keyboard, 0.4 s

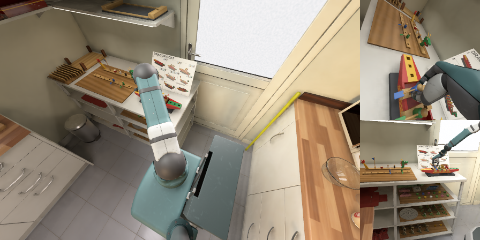R -271 745 790, 2 100 -3, -34 3 94, 6, tips 16 31 124, 16 60 126, 7 45 62. Base. Head -65 55. Camera 1670, 0 82 57, 100 0 0

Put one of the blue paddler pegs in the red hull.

> d1 x6
